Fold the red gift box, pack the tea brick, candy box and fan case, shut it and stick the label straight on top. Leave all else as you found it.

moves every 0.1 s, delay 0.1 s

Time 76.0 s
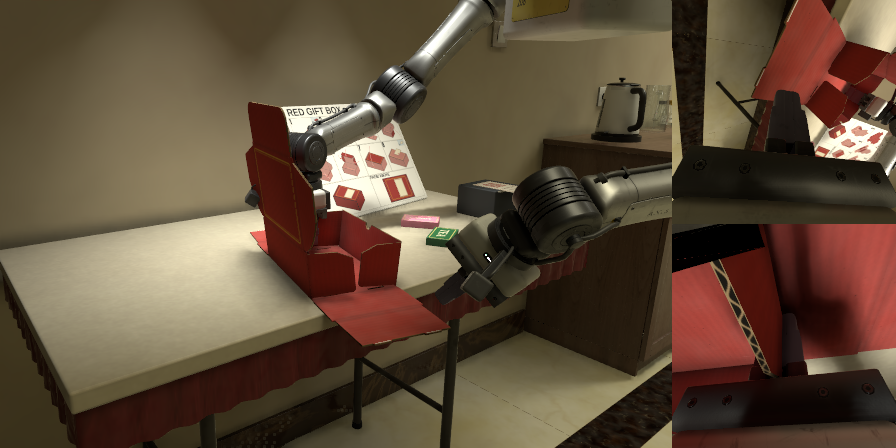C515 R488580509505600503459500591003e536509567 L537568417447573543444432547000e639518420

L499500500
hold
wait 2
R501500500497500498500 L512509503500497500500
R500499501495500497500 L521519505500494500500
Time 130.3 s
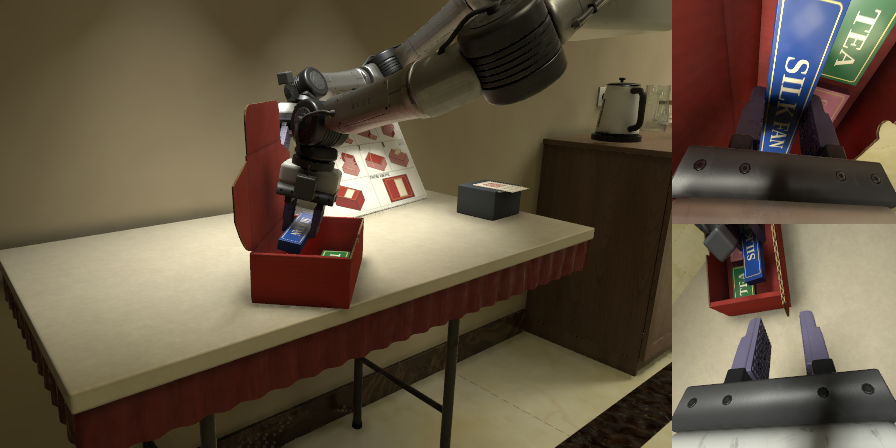C515 R480536525490564424401500513032e535497623 L486566473481598502597519487035e553493422

L494531501
L495528501
L496522501
L497515501
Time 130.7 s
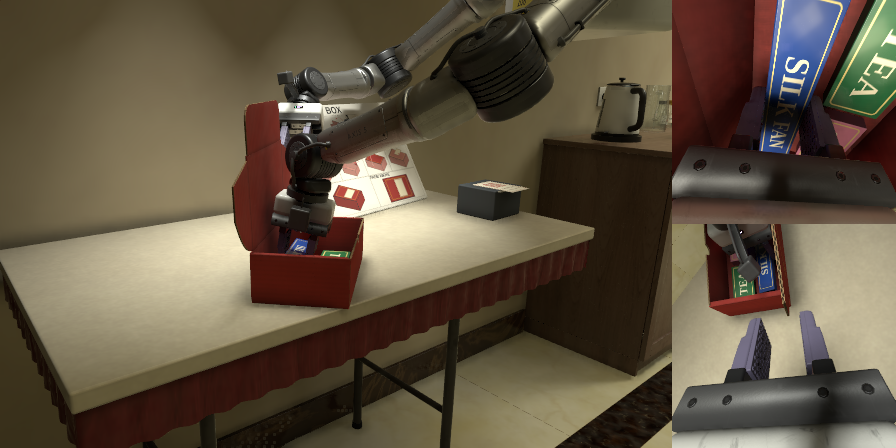C515 R480536524490564424401500513032e535497623 L484577473481598502597519487035e552497428

L498507500
hold
hold
L501500499500500500510
L500500499500500500508
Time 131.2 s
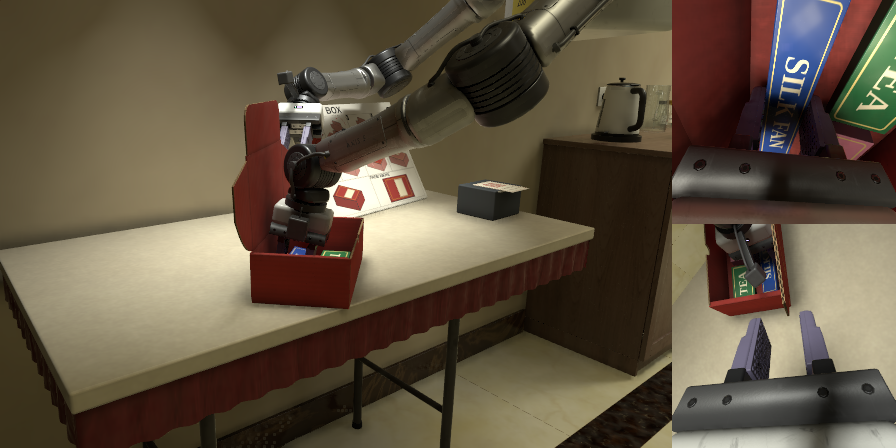C515 R480536524490564424401500513032e535497623 L483580474481598502597519487035e552498430

L500500500
hold
hold
hold
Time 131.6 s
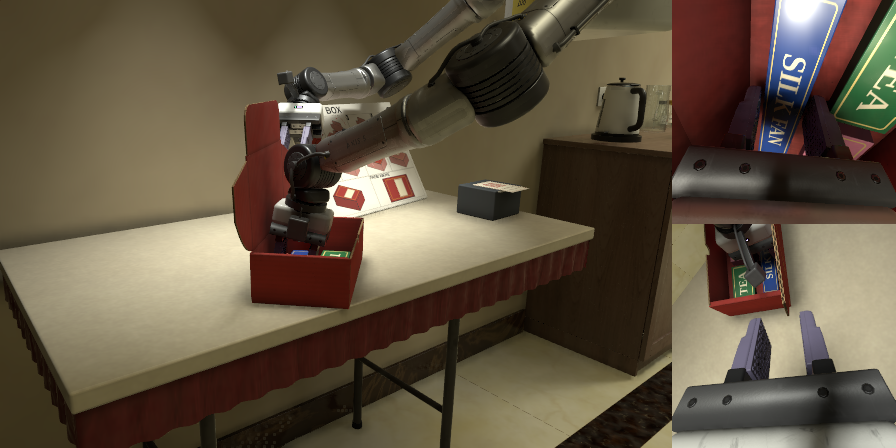C515 R480536524490564424401500513032e535497623 L483580474481598502597519487043e552498430

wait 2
L506478499
L513455497
L514444492501500499500e505475462
L512448487
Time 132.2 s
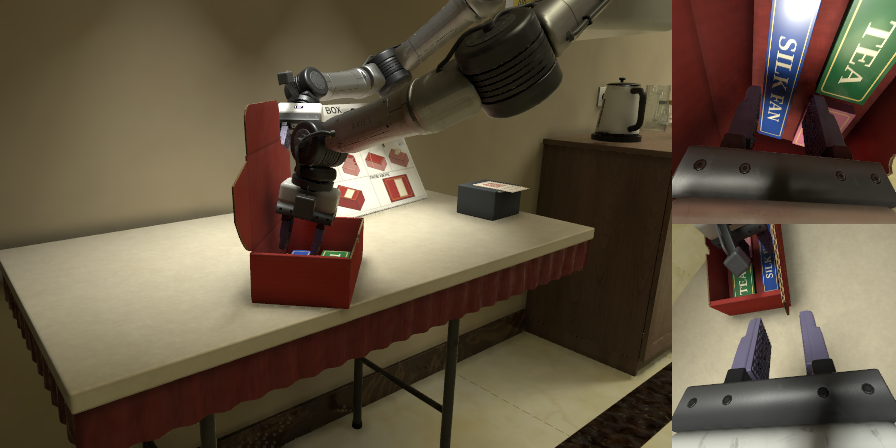C515 R480536525490564424401500513032e535497623 L487568473481598502597519487043e553495424

L505456475502500497500
L499466461504500496500
L494473451505501495500
L492476449505501495500
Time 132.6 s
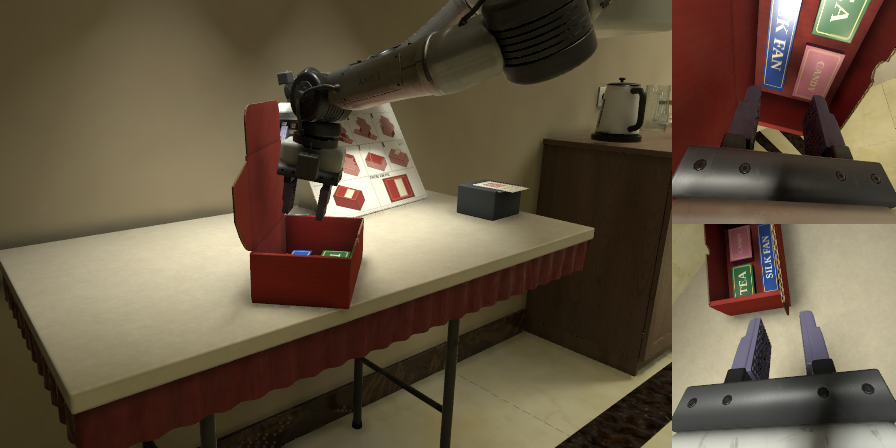C515 R480536524490564424401500513032e535497623 L488550458486599508598515487043e558483407

L492477451505500495500
L492476451505500496500
L493477450504501496500
L491477453504501495500
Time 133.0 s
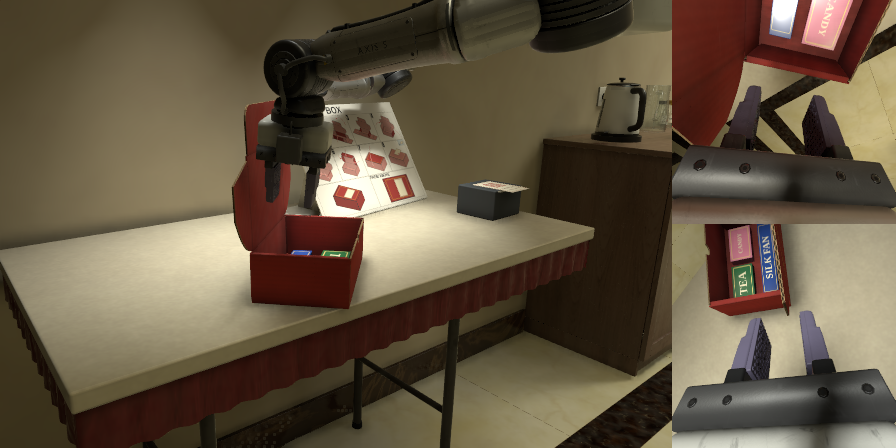C515 R480536525490564424401500513032e535497623 L485541439492599514599510488043e561478401

L482475466506500494500
L472475483507500494500
L464479509506501494500
L464485527504501495500
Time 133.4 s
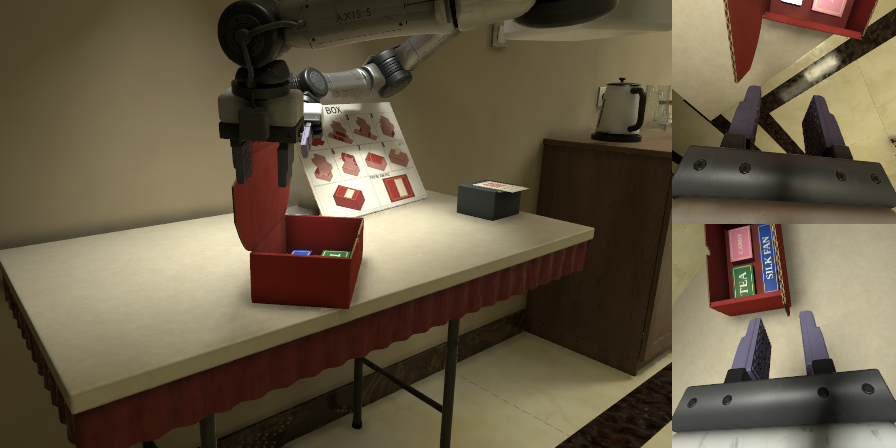C515 R480536524490564424401500513032e535497623 L474530428501597524599502487043e554472404

L477492524502500497500
hold
L501500499
hold
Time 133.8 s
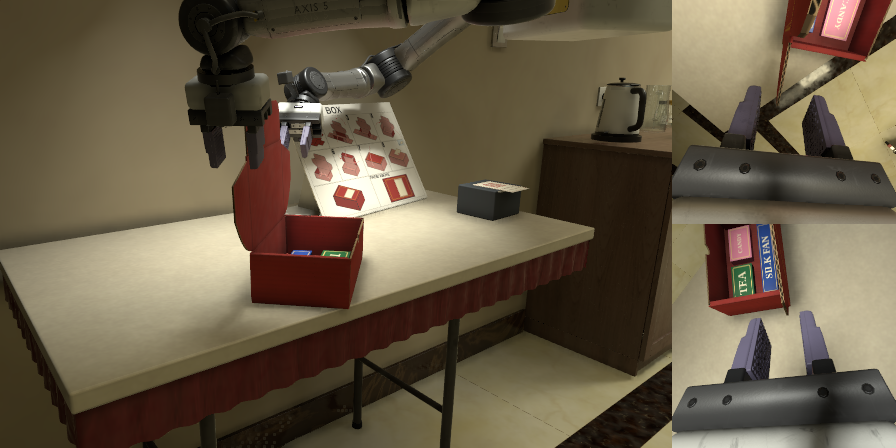C515 R480536524490564424401500513032e535497623 L469528434504597526599500487043e547471411

hold
hold
L500501500
hold
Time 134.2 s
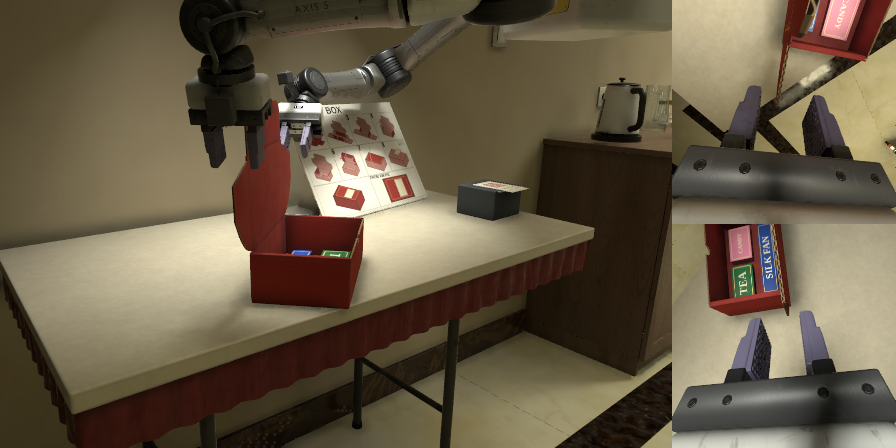C515 R480536524490564424401500513032e535497623 L469528435504597526599500487043e547471411

L500501501
Le499497499
hold
hold
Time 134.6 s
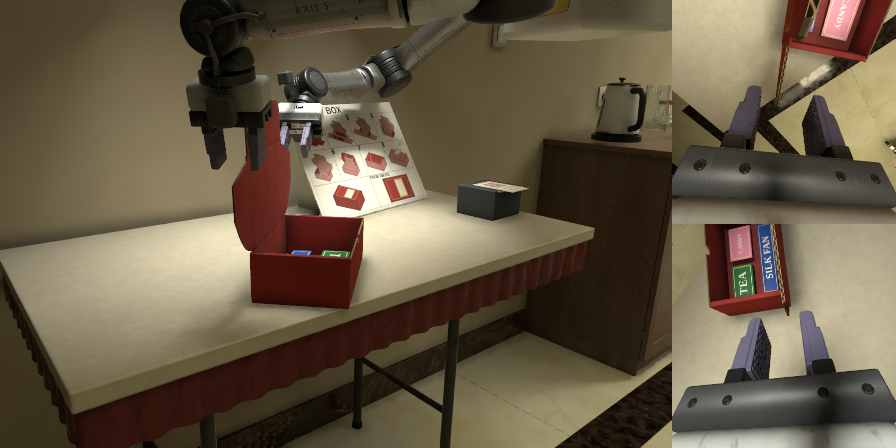C515 R480536525490564424401500513032e535497623 L469528435504597526599500487043e547471411

R499506493500500499500 L499510502500501499489
R499513485500501497500 L499519505500501498500
R499516481 L500524507
R498516482 L500523506
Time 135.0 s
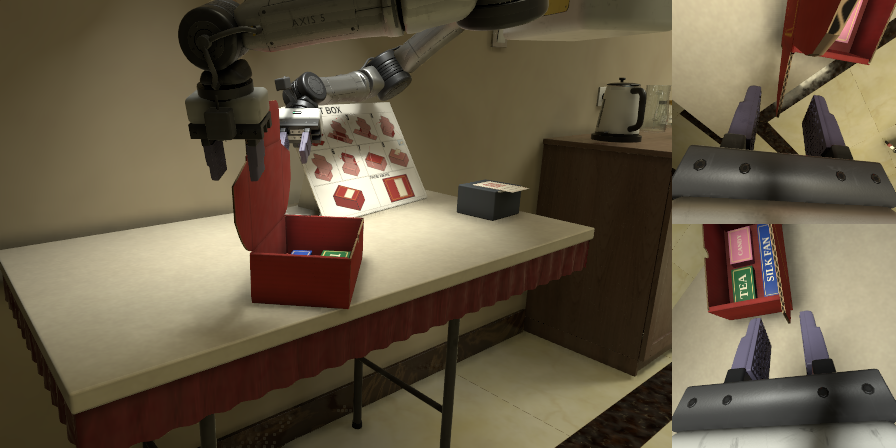C515 R480540519491565424401503513032e534500618 L468534436506596526599498486043e545473415

R498516482 L501524506
R498514483 L502522506
R499509489 L501513504
L500505501
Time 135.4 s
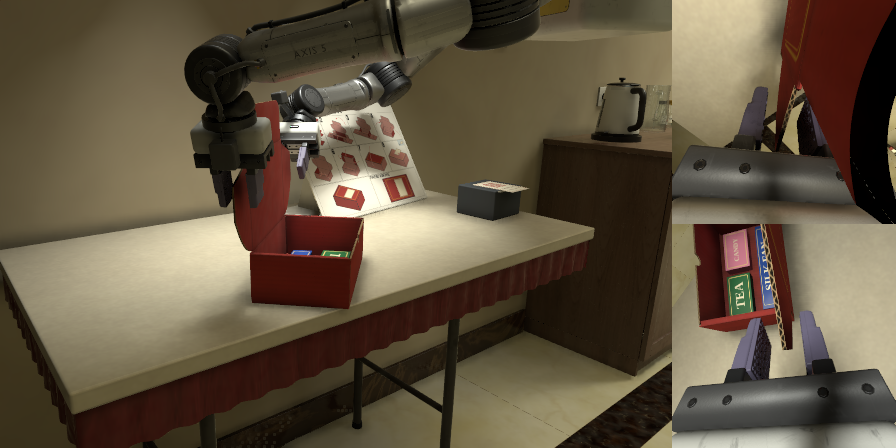C515 R479546513491564424401502513032e533503611 L469543439506596526599498486032e545477418

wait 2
R500500500
hold
L500499500
R499500499 L500499499
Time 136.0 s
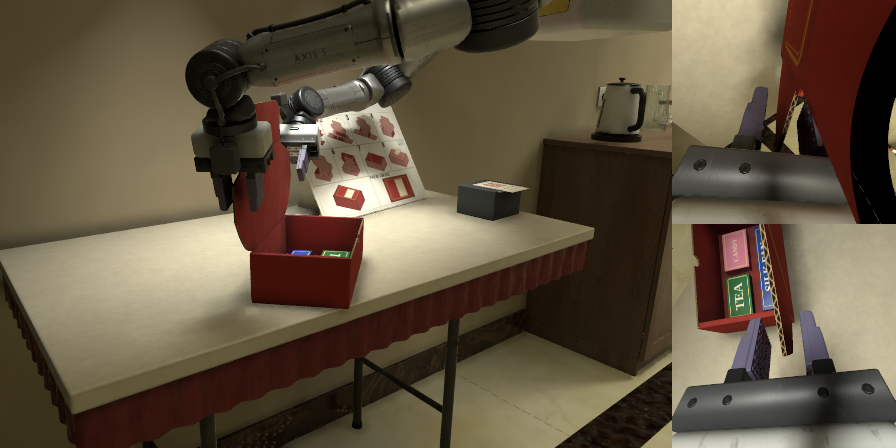C515 R479546513491565424401502513032e533503611 L469543439505597526599498486032e545477418

hold
hold
hold
R500500501500500500469 L500500500500500499468
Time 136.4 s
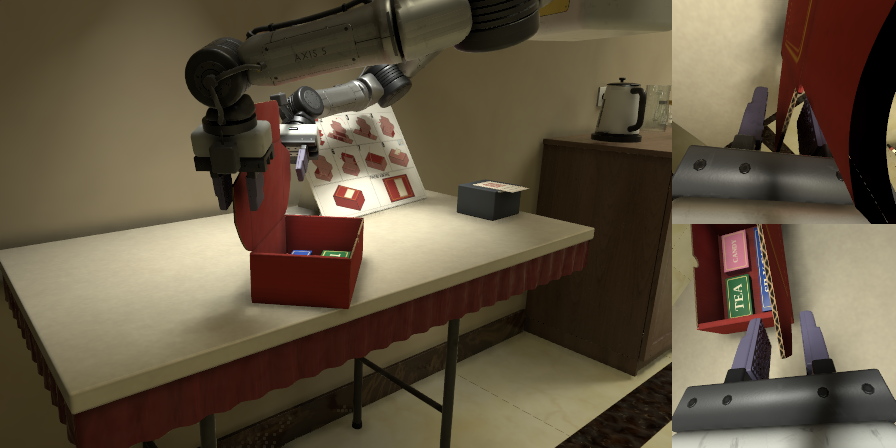C515 R479546513491565424401502513032e533503610 L469543438505597526599498486032e545477418

hold
hold
hold
hold
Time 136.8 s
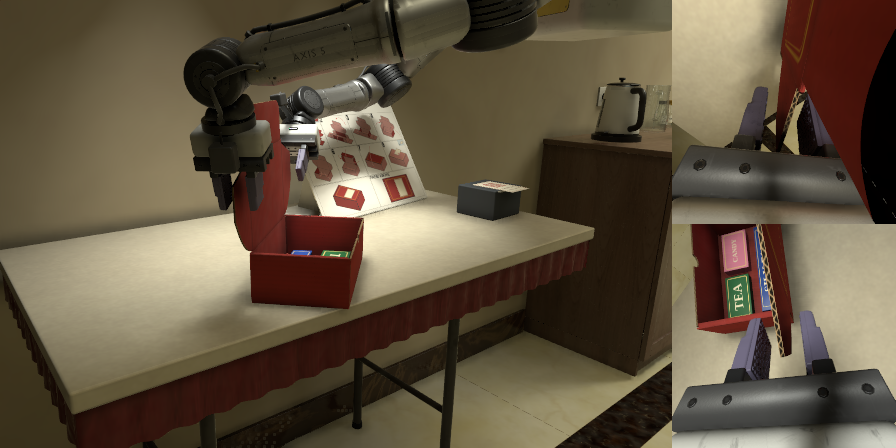C515 R479546513491565424401502513024e533503611 L469543438506596526599497486024e544477419

hold
hold
hold
hold
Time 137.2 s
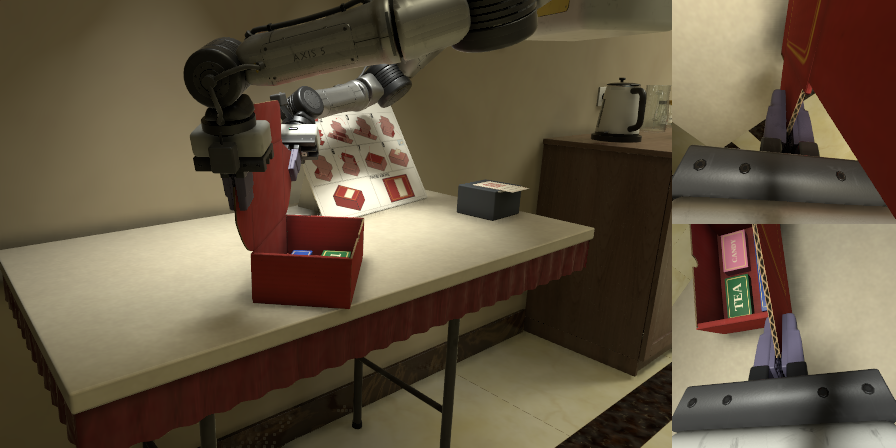C515 R478546513491565424401502514003e533503611 L469543438506596526599497486003e544477419

hold
Re496495502
Re493491504
Re491489504
R501500499500501500500e492489504 L501500500500499500500
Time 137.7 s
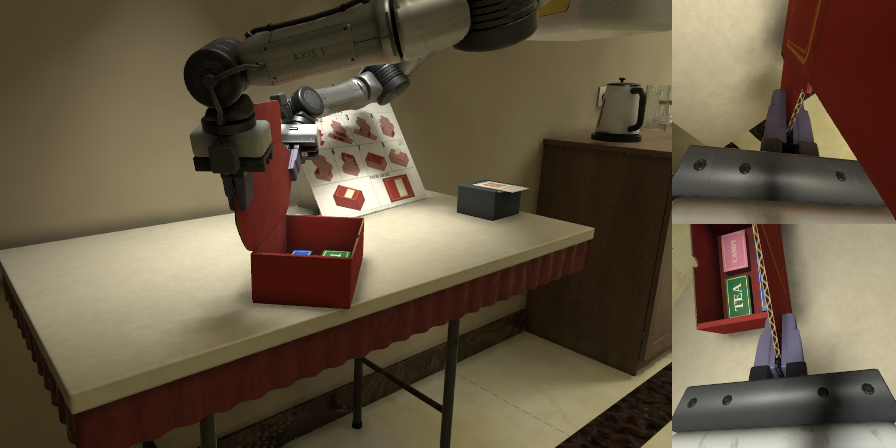C515 R478546513491564424401502513003e531500612 L469543438506596526599497486003e544477419

R504500499500508501500e497493507 L504500500500492501500
R507500498501515501500 L507500500500485502500
R510500497500518502500 L509500500500482502500
R510500496500518501500 L508500501500481502500e514500482
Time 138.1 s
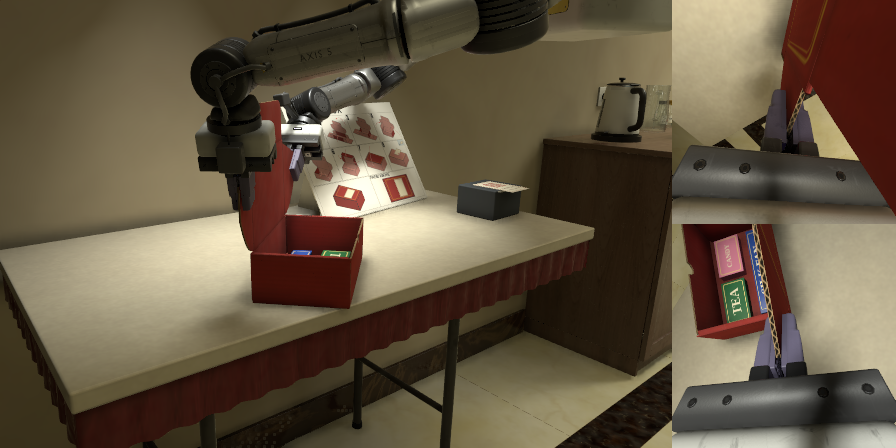C515 R480546512479565427404501528003e532499615 L471543438501597526600499501003e549478413

R508500496500518501500 L507500501500481501500
R508501495500519501500 L507500501500481501500
R507501494500519502500 L507500502500481502500
R507501494500519502500 L508501502501481502500
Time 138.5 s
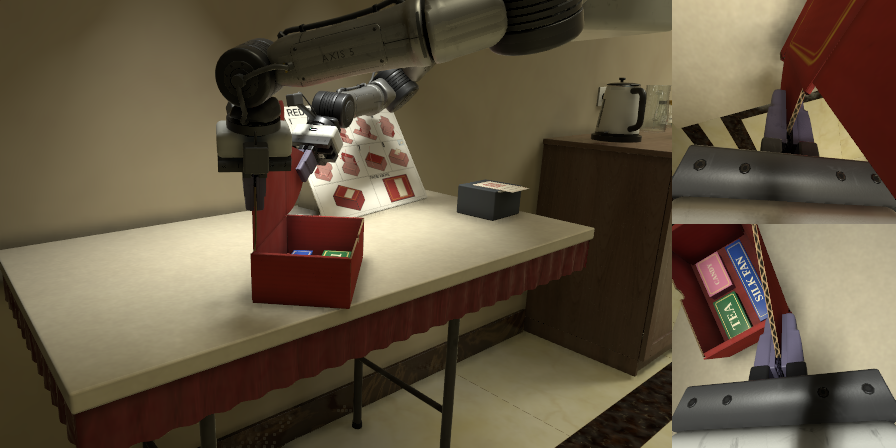C515 R484546511459564435415498553003e543511612 L474543439491596525596501528003e555479407

R507501494499519502500 L508501502501481502500
R506501494499518502500 L507500503501481502500
R505501493499518502500 L506501504501481501500
R505501493499519502500 L506501504501482501500
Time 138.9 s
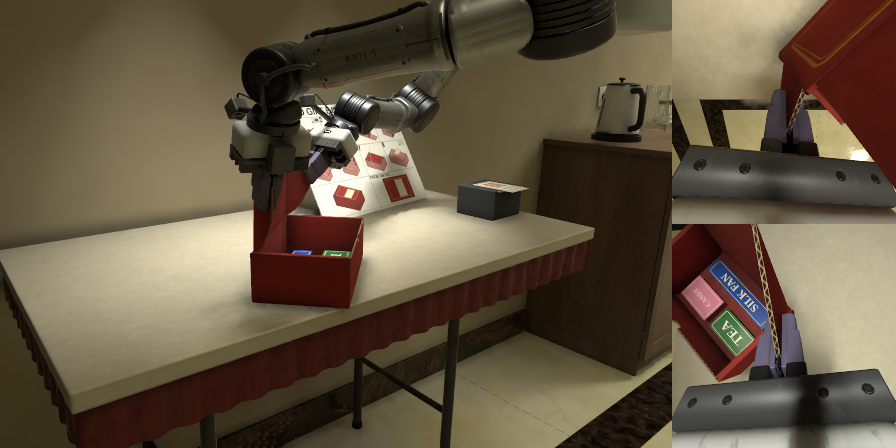C515 R487546509441562449432496574003e555522603 L477543440482596523584503554003e561480402

R505502493499519502500 L506501504501482502500
R505502492499518503500 L507502504501482502500
R506503493499517505500 L507502504502482504500
R507504493499516507500e525510472 L508503504503483506500e514503492
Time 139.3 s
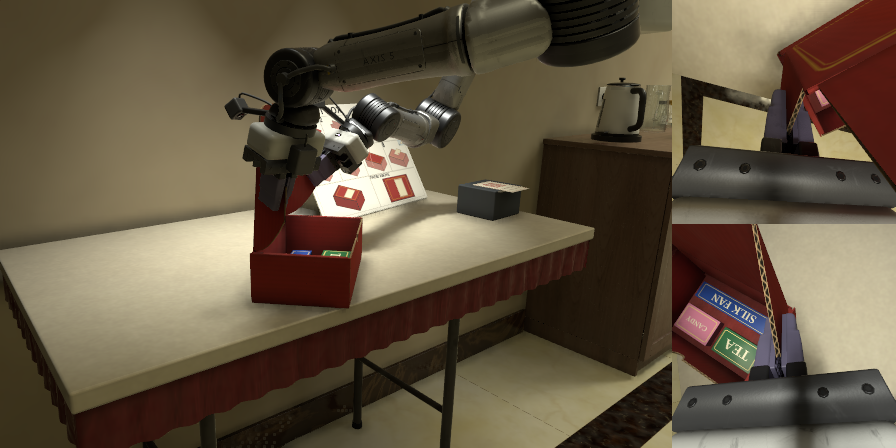C515 R489547507428559464453495588003e564528593 L479543441474595519569504572003e564481400

R507505492499516508500e524508472 L509504504503483507500
R507505492498517508500e523507470 L509505504504483507500
R506506492498517508500 L509504505505483507500
R506506493498516508500 L508504505505484507500
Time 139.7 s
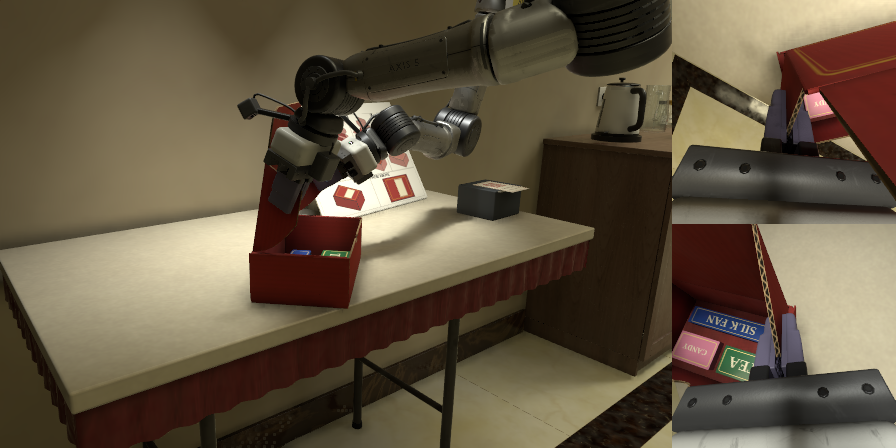C515 R492548503414548485480494598003e577532577 L483545443458590514545507589003e572485397

R505506493497516508500 L507505505505484507500
R505507493497516508500 L507505505506484508500
R505508493497515509500e502496477 L507506505507485509500
R505509494497514510500e497495481 L507507505507486510500
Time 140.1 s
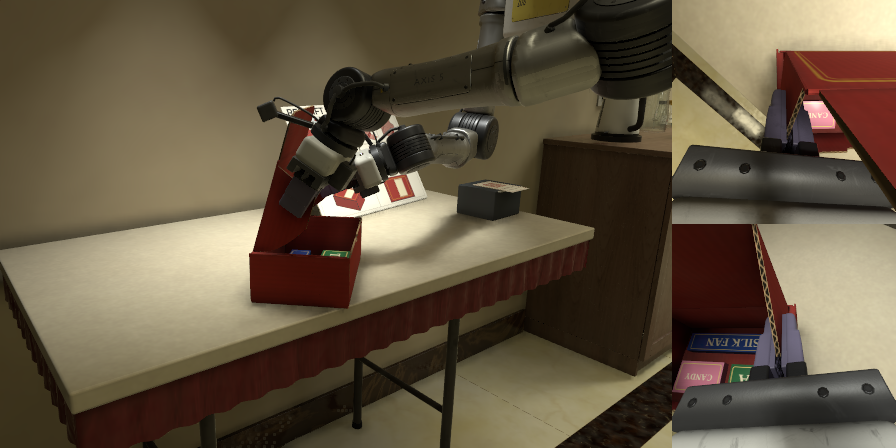C515 R494550500407536505504497600003e581531566 L486547445446583509522503597003e579491397

R505509495497511512500 L507508504507488512500
R505510496498509514500 L508509503506491514500
R506512498501503516500 L508511500504497516500
R506512500504498515500 L507511499501502516500
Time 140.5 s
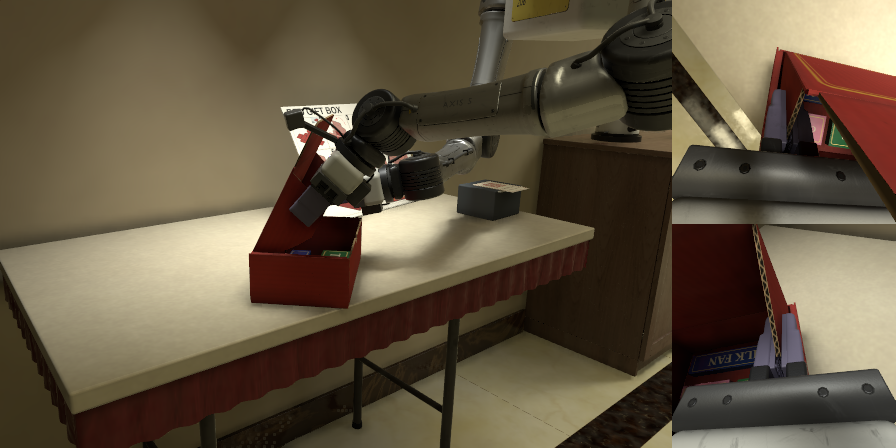C515 R496554498403517518519504598003e579529560 L489550446430571507506497600003e589499399

R504508501503497509500 L505507499500503510500
R501503501501499503500
R500502500
hold
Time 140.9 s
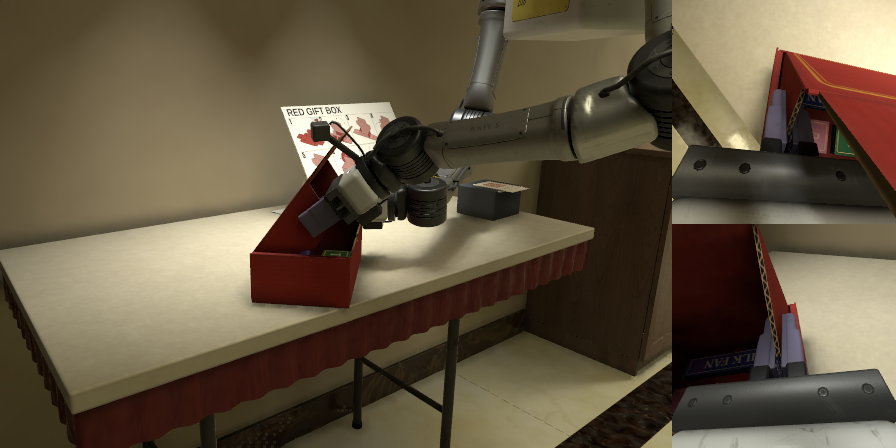C515 R497556498401506515515503599003e578529561 L491553446422562509509498600003e593502400

L500501500500501501540
L500501500500501501540
L500501500501500501540
L500501500501500501540
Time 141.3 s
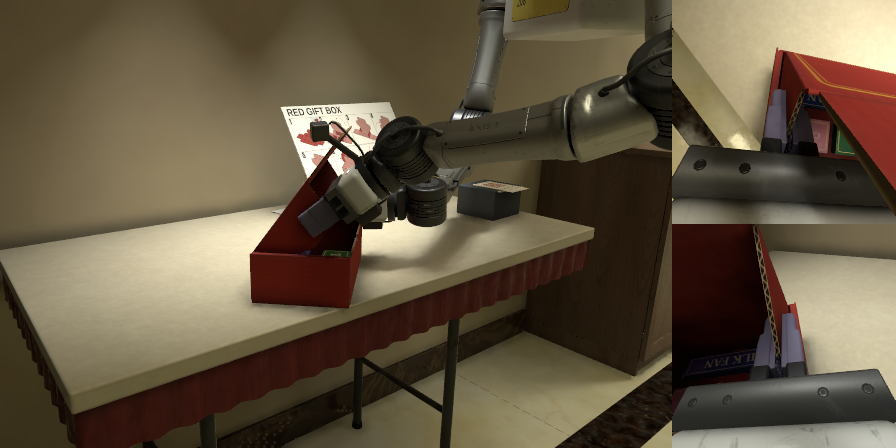C515 R497556498401506515515502599003e578530561 L491553446422562509510498599003e593501400

L500501500500500501540
L500500500500500500540
L500499500500500500540
L500499500500500500540
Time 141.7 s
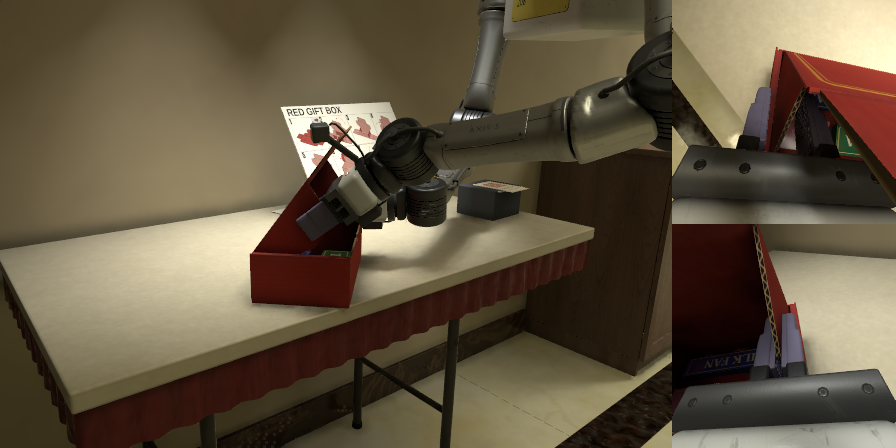C515 R497556498401506515515503599003e578530561 L491553446422562509510498599032e593502400

L500500500500500500540
L500500500500500500540
L501500499500500500536
hold
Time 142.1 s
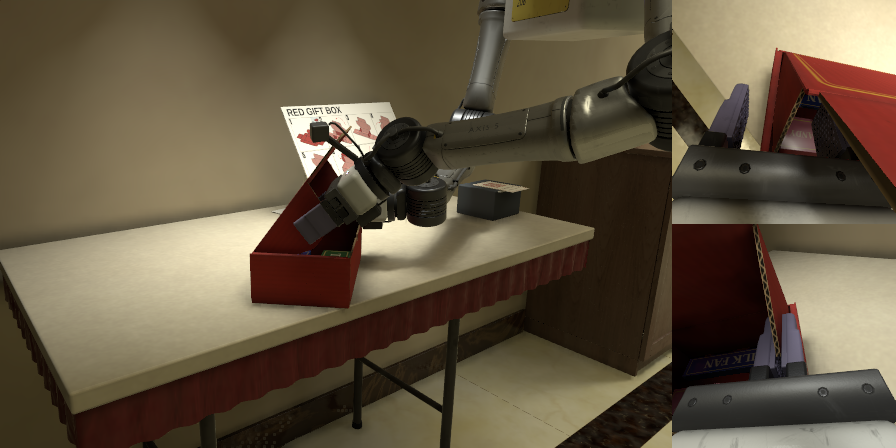C515 R497556498401506515515503599003e578530561 L491553446422562509510498599072e593502400

hold
L500500500
L502498500
L513490499
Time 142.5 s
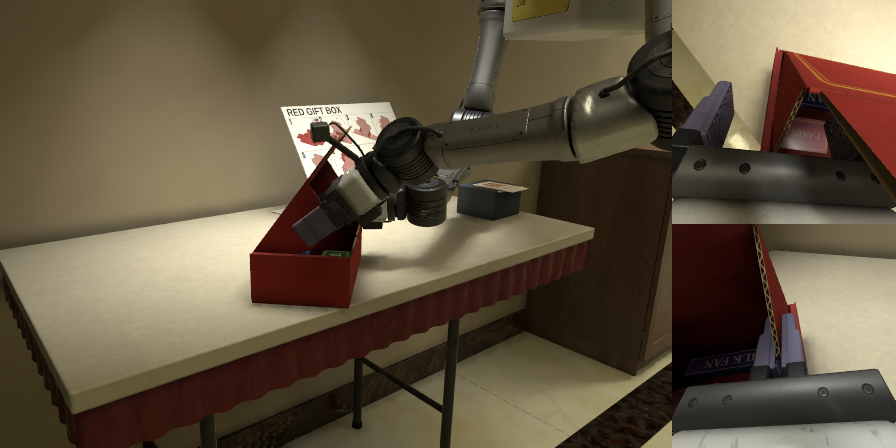C515 R497556498401506515515503599003e578530561 L491553446422562509510498599090e594502399

L524481496
L526476493498504499500e514476477
L519475490496508497500
L508477487494512495500
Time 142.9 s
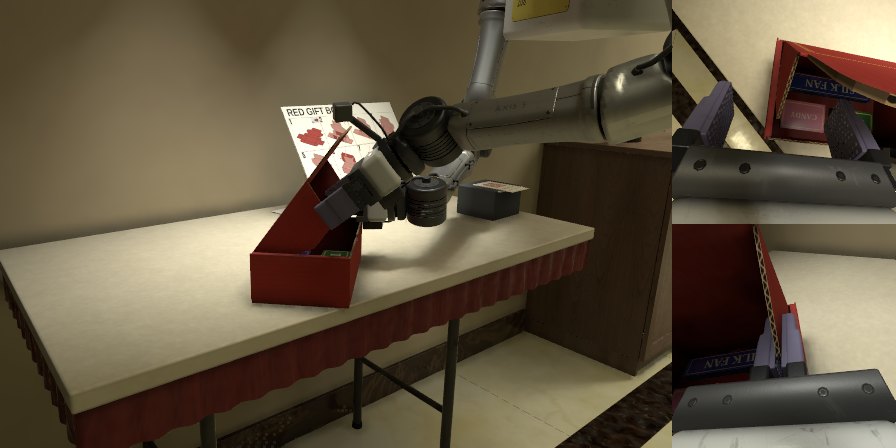C515 R497556498401506515515503599003e578529561 L500545444423563511514500599090e599496394

L500480487492515494500
L496481486491516493500
L496481486491516493500
L497482486492516493500
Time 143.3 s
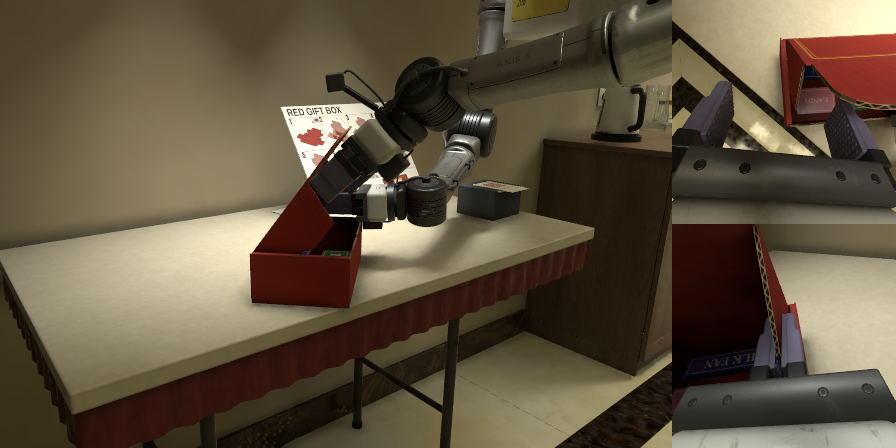C515 R497556498401506515515503599003e578530561 L500535438434572519537510592090e594478384

L497482486492516493500
L497482487491516493500
L496482490491517494500
L495484494492517494500
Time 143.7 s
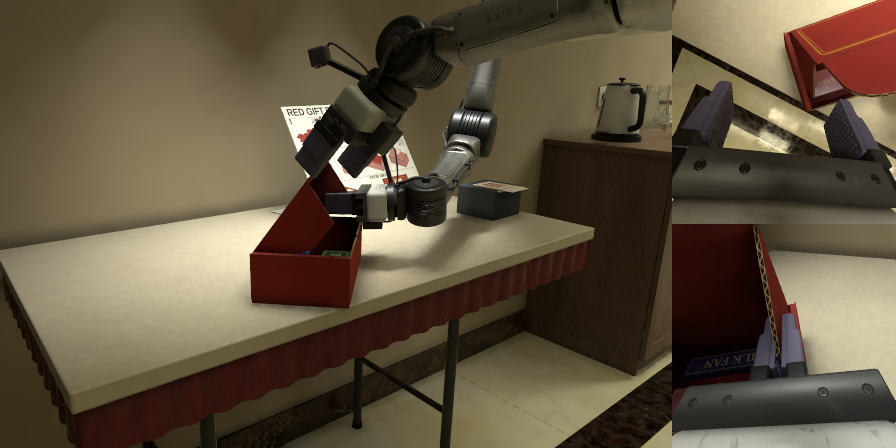C515 R497556498401506515515503599003e578530561 L498528433445580523556516581090e591469381

L494485498492516493500
L494486503491516493500
L493486507491516493500
L491487512491516493500
